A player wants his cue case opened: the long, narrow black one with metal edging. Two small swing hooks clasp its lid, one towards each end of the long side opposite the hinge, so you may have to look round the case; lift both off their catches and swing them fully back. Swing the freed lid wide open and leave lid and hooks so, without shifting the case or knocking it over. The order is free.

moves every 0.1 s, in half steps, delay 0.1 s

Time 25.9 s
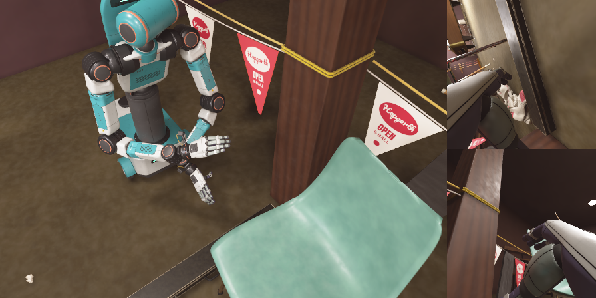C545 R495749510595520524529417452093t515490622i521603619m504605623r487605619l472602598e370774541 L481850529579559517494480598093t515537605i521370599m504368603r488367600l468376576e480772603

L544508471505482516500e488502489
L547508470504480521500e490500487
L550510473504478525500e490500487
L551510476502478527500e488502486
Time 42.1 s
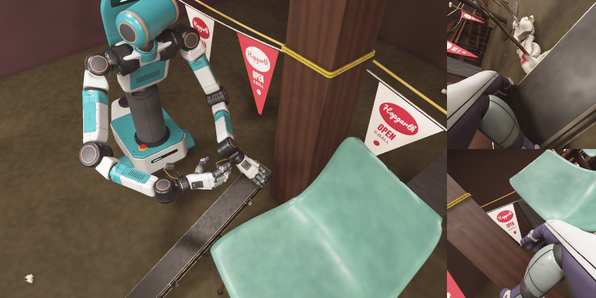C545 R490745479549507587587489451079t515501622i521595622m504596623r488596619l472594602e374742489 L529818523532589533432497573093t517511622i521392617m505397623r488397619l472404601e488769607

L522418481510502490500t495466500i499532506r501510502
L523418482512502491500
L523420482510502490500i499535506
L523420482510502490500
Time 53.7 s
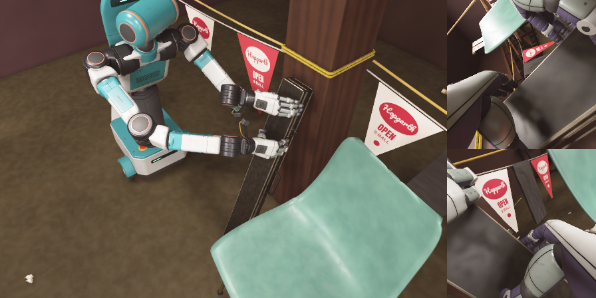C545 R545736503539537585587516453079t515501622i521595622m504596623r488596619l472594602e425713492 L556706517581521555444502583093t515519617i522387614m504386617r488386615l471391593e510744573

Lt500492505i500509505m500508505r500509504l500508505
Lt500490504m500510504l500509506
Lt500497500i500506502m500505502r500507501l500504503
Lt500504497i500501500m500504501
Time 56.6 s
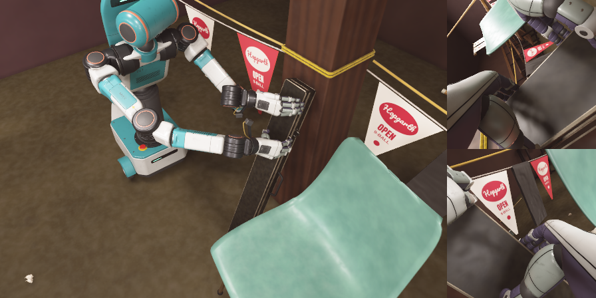C545 R548734501539537585587516453079t515500622i521594622m504596623r488596619l472594602e429710495 L557704514581518555444502583093t518511622i523395619m506397623r489397619l472402600e510742572

L502484507
L502484507t493462499r500510502
hold
hold
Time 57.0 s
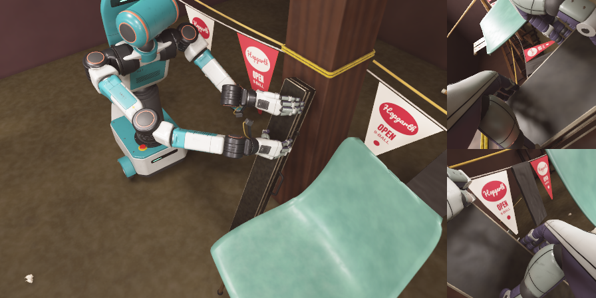C545 R548735501539537585587516453079t515500622i521594622m504596623r488596619l472594602e429710495 L557704515581518555444502583093t517511622i523395619m506397623r489397619l472402600e510742572

Lt492463499r499511503
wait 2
L501490506
L501492506t495472501i499521505m499510501r500508502
L502494504t498491501i500507502m500503500r500503501
Lt501500500i500499500m500499500r500499500
Lt500501500l500499500
L500494503i500499500m500499500
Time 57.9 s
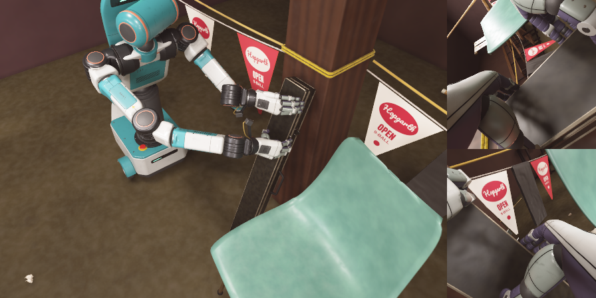C545 R548734501539537585587516453079t515500622i521594622m504596623r488596619l472594602e429710495 L557703515581518555443503582093t517512622i524394618m506396623r489395619l472402600e510742572

Lt499500499m500499499r500499500l500498499
Lt499501498i500496497m500497498r500497499l500497499
Lt498505496i499493495m499493496r499492496l500494496
Lt500508495i498491493m499491494r499489493l500489492
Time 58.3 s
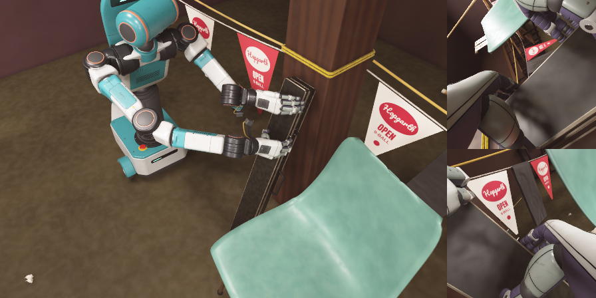C545 R548734501539537585587516453079t515500622i521594622m504596623r488596619l472594602e429710495 L557703515581518555443503582093t517514621i524392617m506394622r489393619l472400599e510742572

R500498500 Lt499506497i498495496m498493496r499492495
Lt499503498i499499498l500493495
Li499501500m499498499
hold
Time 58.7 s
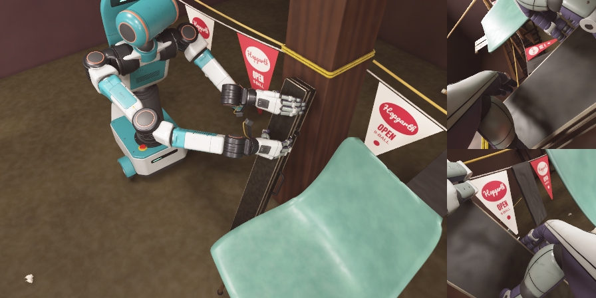C545 R548735501539537585587516453079t515500622i521594622m504596623r488596619l472594602e429710495 L557703515581518555443503582093t516521616i522384612m504385617r488383613l472389591e510742572

Lt499500500
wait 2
L500498497t500497501i500503502m500503502r500503502l500503502
L499496494t500493503i500504502m500502501r500506504l500505504
L498496496t500499501i500501501r499502501l500501501
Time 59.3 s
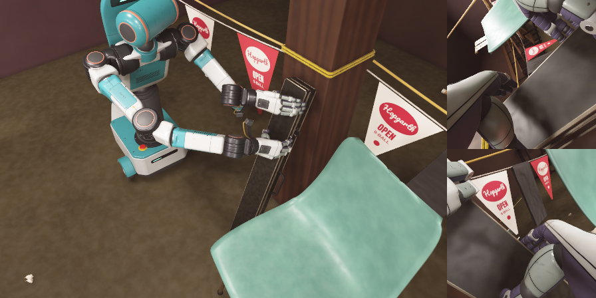C545 R548734501539537585587516453079t515500622i521594622m504596623r488596619l472594602e429710495 L557703514581518555443503582093t515518617i521388614m504386617r488386615l472391593e510742571

Lt500498501i500503502m500503502r499503502l500502502
Lt500496502i500506504m500507504r500506503l500504503
Lt500492504i500509505m500510505r500509504l500508505
Lt500491503i500506503m500510503r500506503l500508505
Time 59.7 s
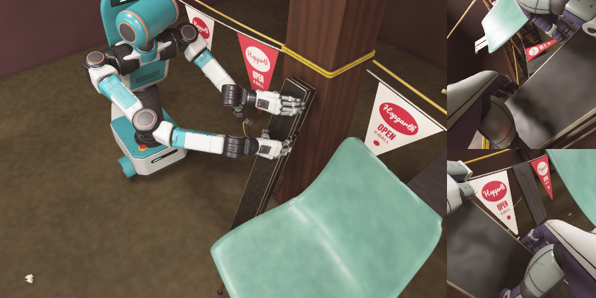C545 R548734501539537585587516453079t515500622i521594622m504596623r488596619l472594602e429710495 L557703514581518555443503582093t515515619i521392617m504391620r487391617l472394596e510742571

Lt500493502i500506502m500504502r500504501l500505503
Lt500498499i500504501m500499500r500504500
Lt501481503i500512504m500505501
Lt502463502i500520505m500511501r500506502
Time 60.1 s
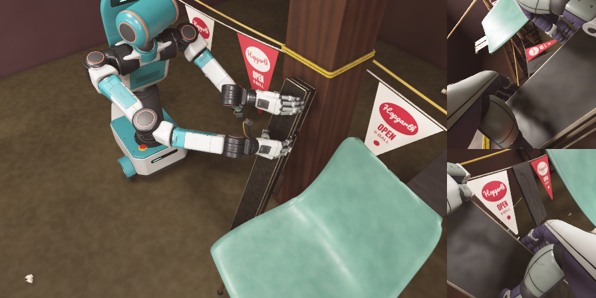C545 R548734501539537585587516453079t515500622i521594622m504596623r488596619l472594602e429710495 L557703514582518555444503582093t515512620i521395618m504394622r487396619l472401600e510742571

Lt502457500i499523504m500512501r500508502
Lt502457500i499525505m500515502
Lt502455498i499528505m500517502l500503502
Lt501456498r501509502
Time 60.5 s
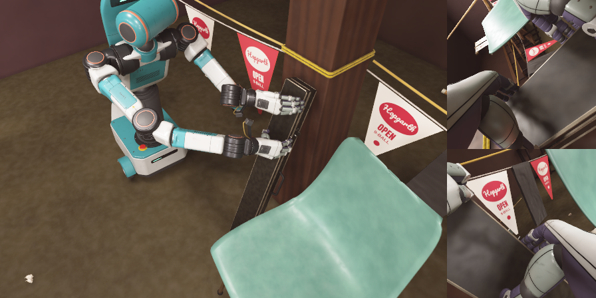C545 R548734501539537585587516453079t515500622i521594622m504596623r488596619l472594602e429710495 L557703514582518555444503583093t515509622i521395618m504395622r487397619l472401600e510742571

hold
hold
R501498498 L500498503498502499500
R501498496t500501500i500495501m500499500r500498500l500499501 L498498503498506499500
R502498494t500505500m500495500r500495500l500496502 L496498502497510498500
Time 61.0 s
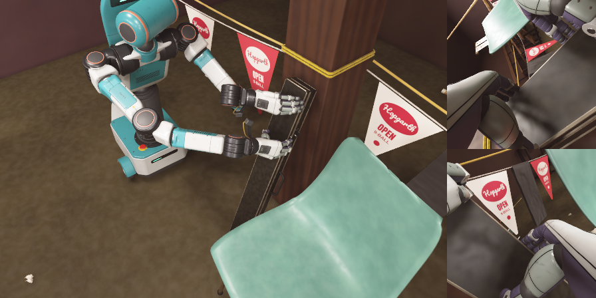C545 R548734501539537585587516453079t515500622i521594622m504596623r488596619l472594602e430710495 L556703514582518554445504583093t515508623i521395619m504395623r488399620l472404601e510742572

R502498494r500494500 L493496502495514496500
R502498497t500504500m500495500 L492496504494518495500i500529505m500519501r500504501
R502498497t500506500i500495501m500499500 L490496503494520495500
Rt500499500i500499500m500499500 L492496504495518496500
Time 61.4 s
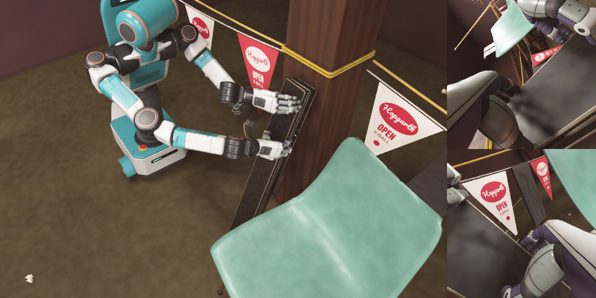C545 R548735499539537585587516453070t515505622i521589623m504591623r488590619l472590604e431710496 L555702514587517546453507588093t515508623i521395619m504394623r488401620l472404601e511744575

Rt500499500i500494501m500499500l500499500 L494498501495516496500t500514498i500487497m500493499r500495499l500497499
Rt500510500i500487502m500494500r500497500l500496501 L497498498t501523497i500478495
R498498509t501525497i500480502m500490500r500495501l500496501 Lt501524496
Rt501526497i500483501m500491500r500495500 L498498499t501515496i500494498
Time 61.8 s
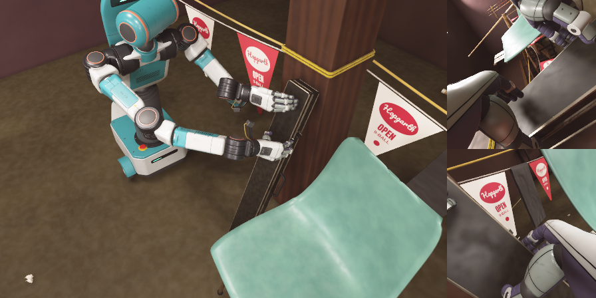C545 R549734499539537584587516453067t515508622i521589623m504591623r488590619l472589604e431710496 L554702514592516536462511592082t515501623i521405621m504403623r488400620l471402600e511746580

Rt500489500i500506499m500501500r500501500l500503499 Li500501501
Ri500512499 Lt500502499
R500498500i500513498 Lt500494502
Ri500504500 Lt499491503
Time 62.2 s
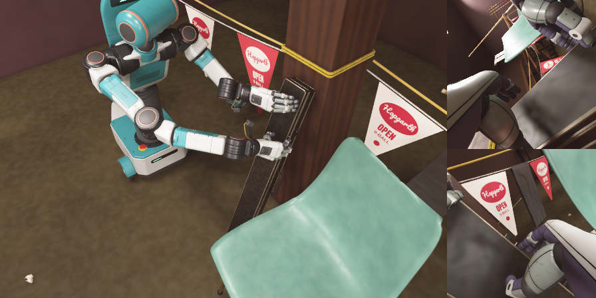C545 R549734499539537585587516453063t515510622i521588623m504588623r488589619l472589604e431710496 L554702514592516536462511592093t516515619i521399620m504399623r488399620l471401600e511746579

Ri500499500 Lt499492502
Lt499493501
Lt499495501
Lt499496501
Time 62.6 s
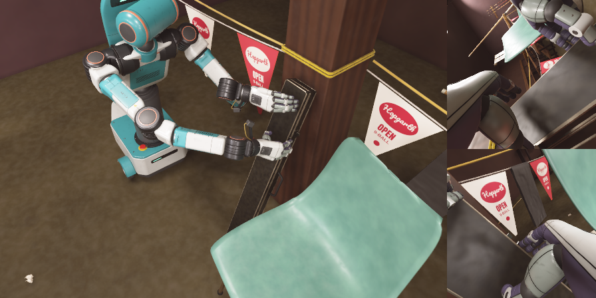C545 R549734499539537585587516453068t515506622i521589623m504589623r488589619l472590604e431710497 L554702514592517536462511592093t516507622i521400620m504399623r488399620l471401600e511746579

hold
Lt498497500
Lt498498500i500499500m500499500r500499500l500499500
Lt498502500i500496499m500495500r500495499l500497498
Ri501500500 Lt498507498i500493497m500492498r500492498l500494496
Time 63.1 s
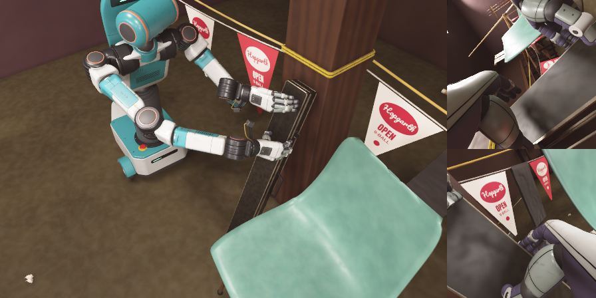C545 R549734499539537585587517453068t515506622i521589623m504589623r488589619l472590604e431710497 L554702514592517536462511592092t516506622i521400620m504399623r488398620l471401600e511746579

Lt498512496i500490495m500490496r500490496l501494496
Lt500512495i500488494m500489494r500494496l500491493
Lt503511495i500492494m500491494r500490494l501494495
Lt501506497i500495495m500494496r500494496l500495496
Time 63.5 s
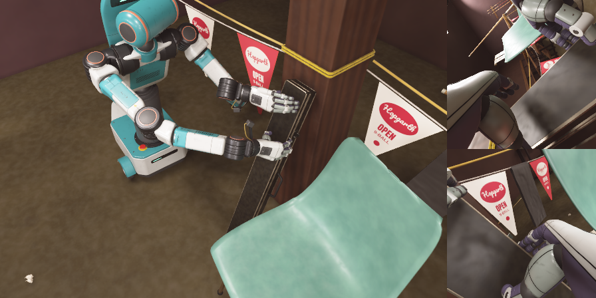C545 R549734499539537585587517453068t515506622i521588623m504589623r488589619l472590604e431710497 L554702514592516536462511592093t514519618i521387615m504386618r488388615l472392594e511746579

Lr500495497l500496496
hold
L502498501499498504500
Ri501500500 L504500501498492509500
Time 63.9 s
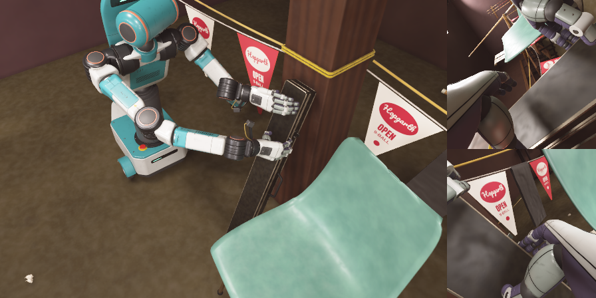C545 R549734499539537585587517453068t515506622i521588623m504589623r488589619l472590604e431710497 L554702514592517536462511592093t515523616i521384611m504382615r488381612l472387589e511746579

Ri501499500 L510502500499486514500
Ri501498500 L516502499499482522500
Ri500497500 L517502500498480526500
Ri500497500 L517504500497478528500
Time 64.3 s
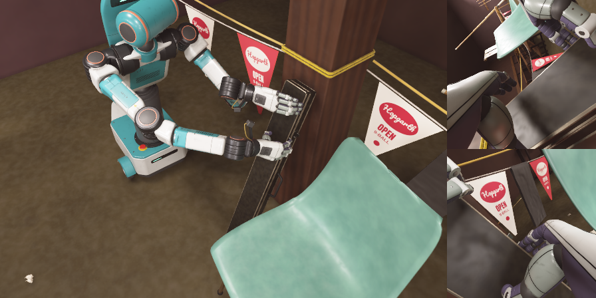C545 R549734499539537585587517453067t515506622i521587623m504589623r488589619l472590604e431710497 L557703514584529546451506587093t515523616i521384611m504382615r488381612l472386589e509742570

Ri500496500 L514502501498482523500
Ri500495501 L509500502499488514500
Ri500494501 L504500501500494507500
hold
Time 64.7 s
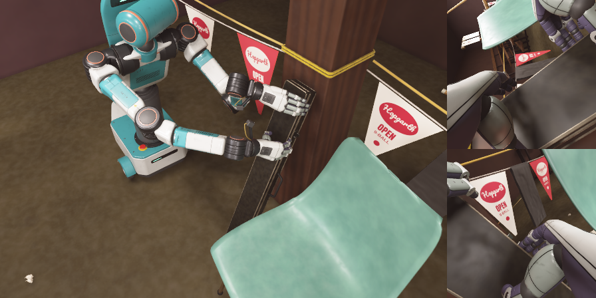C545 R549734499539537585587517453066t515506622i521584623m504589623r488589619l472590604e431710497 L559704515573541554441499581093t515523616i521384611m504382615r488381612l472386589e508739565

hold
hold
Ri501498500 L498498503t500499500m500501501r500503501l500501501
Ri501499500 L496500505497498500500t500496501i500503502m500505503r500505503l500504504
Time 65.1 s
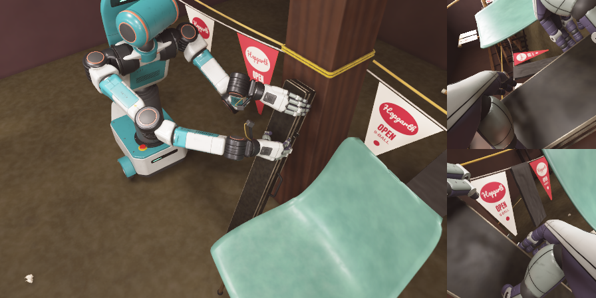C545 R549734499539537585587516453064t515506622i521582623m504589623r488589619l472590604e431710497 L559704515572542555440499580093t515523616i521384611m504382615r488381612l472386589e508738565

Lt500492504i500506505m500508505r500508505l500507506
Ri500499500 L499498502500500500500t500490505i500509506m500510506r500509506l500509507
Ri500499500 Lt500490505i500511506m500511505r500510505l500509506
L499498502t500497502i500507504m500505503r500505503l500507505
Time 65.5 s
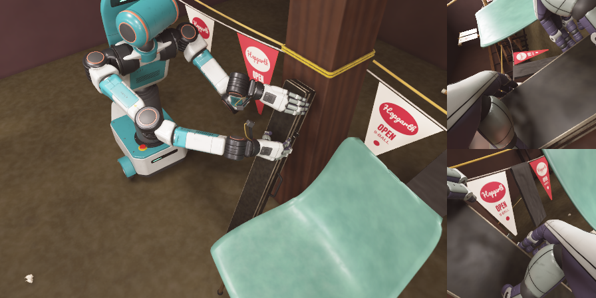C545 R549734499539537585587517453065t515506622i521583623m504589623r488589619l472590604e431710497 L559705515572543555439499580093t515516619i521389615m504390620r488389617l472393595e508739565

Ri500499500 Lt500508496i500501500m500505501r500501500
Lt500504497i500502501m500501500r500502501
Lt501485503i500509503m500506501r500505502l500502501
Ri500501500 Lt500486504m500504501
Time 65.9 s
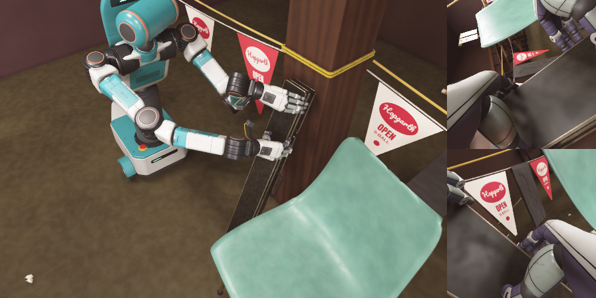C545 R549734499539537585587517453064t515506622i521582623m504589623r488589619l472590604e431710497 L559704515572543555440499580093t515520618i521392617m504397623r488391618l471400599e508739565

Lt500490502l500502501
Lt500490501i500508502m500505500r500505502l500497498
Ri501501500 Lt500489501i500509503
Li500510503m500506500r500507502l500497498
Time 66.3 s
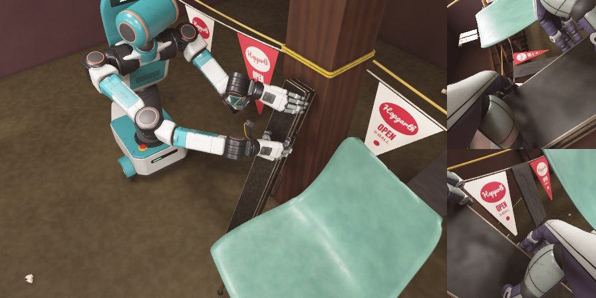C545 R549734499539537585587517453065t515506622i520583623m504589623r488589619l472590604e431710497 L558704515572543555440499580093t515513620i521395618m504398623r487392619l472400599e508739565

Rt500499500i501502499m500501500r500501500l500501500 Lt499488502i500511504m500507501l500497498
Rt500498500i501504499m500503500r500503500l500502499 L502496504
R499496502 L502494504500498497500t499485502i499513504m500507501r500504502
L502492504501498496500
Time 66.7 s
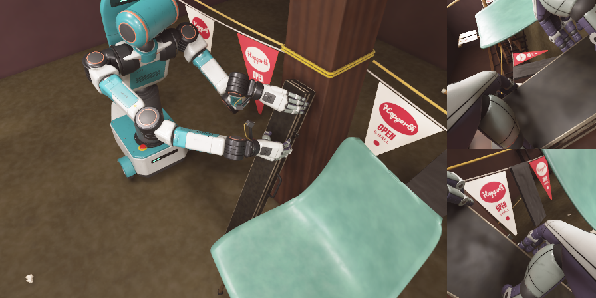C545 R549735499539537585587517453067t515505622i521583623m504591623r487591619l472591603e431710496 L558704515572543555440498580093t516513621i522394618m505398623r488394619l472396597e508738565

R497496500t500499500i501502500e495490494 L502490504501500496500t497483502i499514504m499509501r500505502e495502496
Ri501501500 L502490504498502496500e494506498
R497494500i501500500 L500490503496504495500t495481502i498516504r500507502e496506502
R497496500i501499500 L496488502496510495500t495480502m499510501r500507502e491514506
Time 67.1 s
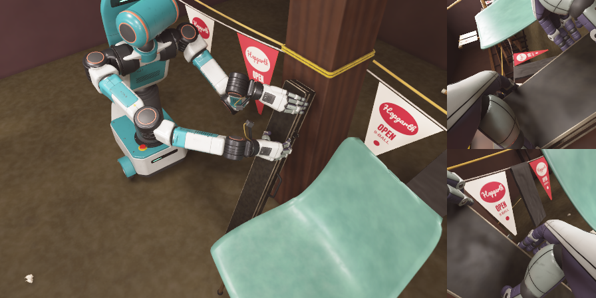C545 R548734499539537585587517453069t515504622i521584622m504592623r487592619l472592603e431708495 L558704515573541555441498580093t518513621i522395618m505398623r488393619l472396597e507739564

R497496500i501498501 L492488504492518494500t495478502i498516504l500501501e490520513
Ri501498501 L489488504490522493500t494477502i499516504
R498498503i501499500 L489488504490522493500t494476502i499517504m500511501
L495490504494516495500t494475502l500502501
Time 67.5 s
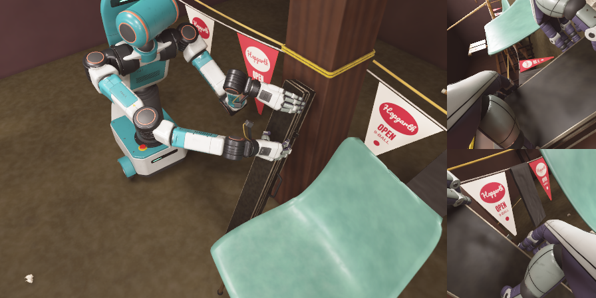C545 R548734498539537584587517453067t515504622i520581623m504592623r487592619l472592603e430708495 L557703514581541543452503587093t518512621i521396619m505398623r488395620l472397597e506744568

Ri501501500 L498492503t493473501i499518504m500512500
hold
Ri501501500 Lt493471501i499520504m500513500r500506502l500499499
Lt492470501m500514501
